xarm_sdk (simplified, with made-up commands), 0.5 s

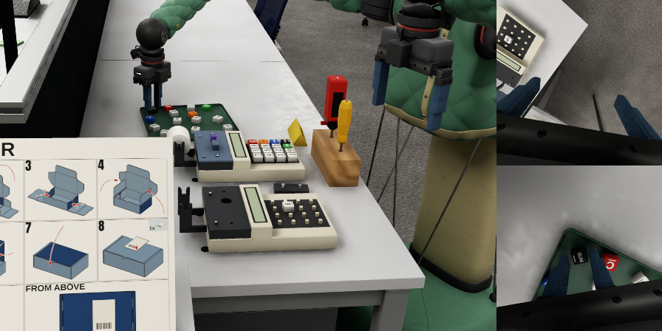R 686 -514 29, 0 0 -100, -92 -38 0, 30. L 716 465 354, 0 0 -100, 0 100 0, 110. Base. Camera 1479 1145 711, -51 -74 -43, -84 55 5
right.set_servo_cartesian([685.8, -514.0, 29.5, 180.0, 0.0, -67.4])
right.set_gripper_position(232)
left.set_servo_cartesian([715.7, 464.8, 354.2, 179.9, -0.1, 180.0])
left.set_gripper_position(850)
base.move(0.0, 0.0, 0.0)

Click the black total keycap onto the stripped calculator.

right.set_servo_cartesian([685.5, -513.7, 24.0, 180.1, 0.0, -67.3])
right.set_gripper_position(0)
left.set_servo_cartesian([715.6, 464.7, 354.2, 179.9, 0.0, 180.0])
